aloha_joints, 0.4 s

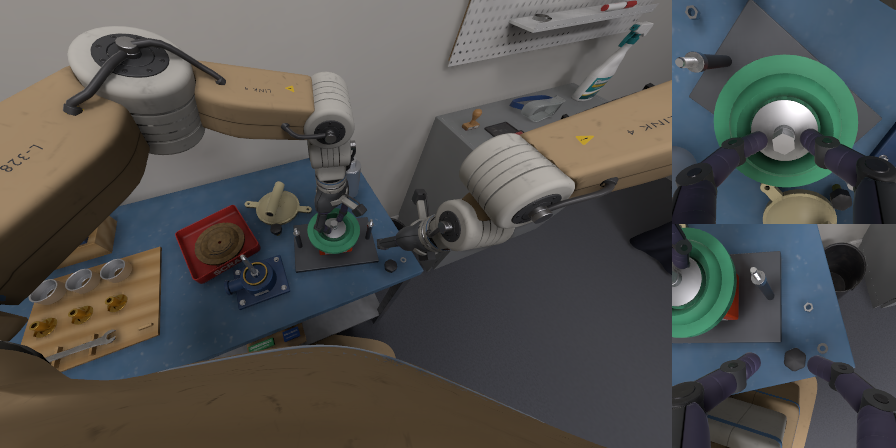R joints 106 15 -116 127 -60 -24 -82, 354 -105 131, 34 19 -92, 20 -97 -12, 39, tips 0 -28 146, 0 28 146. L joints 97 -5 -109 72 -71 10 134, 415 47 109, 2 -2 -100, -83 56 -3, 27, tips 0 22 146, 0 -22 146. Torso joints 494. Base. Head 6 56. Camera 93 7 591, 55 6 -83, 11 -99 0
[1.690, -0.086, -1.905, 1.254, -1.244, 0.179, 2.331, 0.21, 0.000, 0.022, 0.146, 0.000, -0.022, 0.146, 1.845, 0.256, -2.021, 2.217, -1.047, -0.419, -1.438, 0.31, 0.000, -0.028, 0.146, 0.000, 0.028, 0.146, 0.494, 0.000, 0.000, 0.000, 0.107, 0.978]

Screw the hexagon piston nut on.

[1.689, -0.085, -1.906, 1.252, -1.243, 0.179, 2.325, 0.00, 0.000, 0.007, 0.142, 0.000, 0.000, 0.141, 1.843, 0.255, -2.022, 2.216, -1.047, -0.420, -1.439, 0.31, 0.000, -0.027, 0.146, 0.000, 0.028, 0.146, 0.495, 0.000, 0.000, 0.000, 0.109, 0.977]
